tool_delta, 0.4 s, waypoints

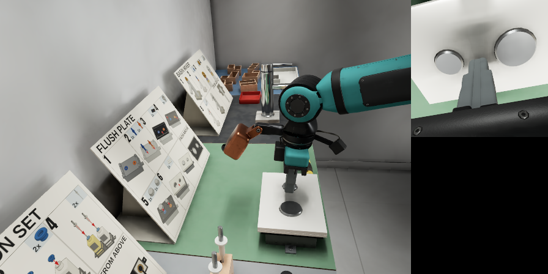R 155 453 588, -10 99 2, -21 0 -98, 0. Camera 552, -5 45 89, 99 10 0

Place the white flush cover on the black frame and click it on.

R525512413500477500580
